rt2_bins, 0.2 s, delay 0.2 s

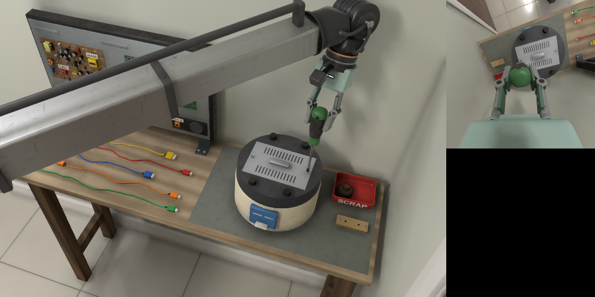R 716 -644 316, -32 8 -95, 24 97 0, 32. Base. Camera -15 -709 986, 63 25 -73, 37 -93 0

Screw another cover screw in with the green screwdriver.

0 128 128 135 127 127 150 255 128 128 128
